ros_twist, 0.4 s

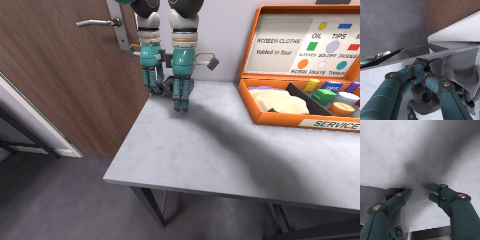R 497 45 19, -9 0 -100, -100 1 9, 34, tips 0 -27 146, 12 25 147, -12 25 147. L 570 147 16, 0 -1 -100, 97 -24 0, 0, tips 0 -2 144, 12 0 145, -12 1 145. Base. Head 8 42. Camera 191 11 227, 74 10 -67, 14 -99 0

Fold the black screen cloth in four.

right_twist: {linear: {x: -0.003, y: -0.041, z: 0.000}, angular: {x: 0.00, y: 0.00, z: 0.00}}
right_gripper: {position: 0.035}
right_thumb: {thumb_x: 0.000, thumb_y: 0.000, thumb_z: 0.000}
right_index: {index_x: 0.000, index_y: 0.000, index_z: 0.000}
right_middle: {middle_x: 0.000, middle_y: 0.000, middle_z: 0.000}
left_twist: {linear: {x: 0.000, y: 0.000, z: 0.000}, angular: {x: 0.00, y: 0.00, z: 0.00}}
left_gripper: {position: 0.000}
left_thumb: {thumb_x: 0.000, thumb_y: 0.000, thumb_z: 0.000}
left_index: {index_x: 0.000, index_y: 0.000, index_z: 0.000}
left_middle: {middle_x: 0.000, middle_y: 0.000, middle_z: 0.000}
cmd_vel: {linear: {x: 0.000, y: 0.000}, angular: {z: 0.000}}
head: {pan: 0.00, tilt: 0.00}
